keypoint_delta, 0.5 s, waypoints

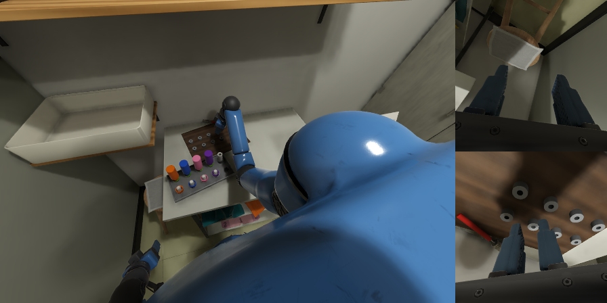R -51 606 620, -30 92 24, -41 10 -90, 21. L -312 718 57, -25 82 51, -78 14 -61, 58. Base. Head -38 52. Camera 1506, 0 79 61, 100 0 0

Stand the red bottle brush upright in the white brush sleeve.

R501544500 L500543500500500501500500501 B500500500
